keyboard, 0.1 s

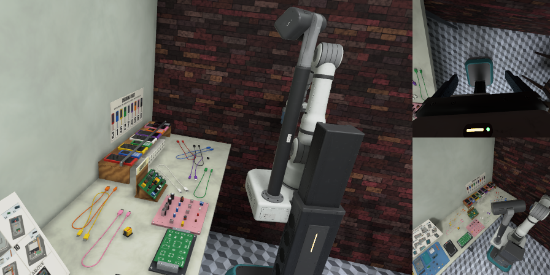R 544 439 1467, 0 100 0, 100 0 3, 110. Base. Camera 1549, 4 37 93, 99 -12 0

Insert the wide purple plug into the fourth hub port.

B 12 6 4.1
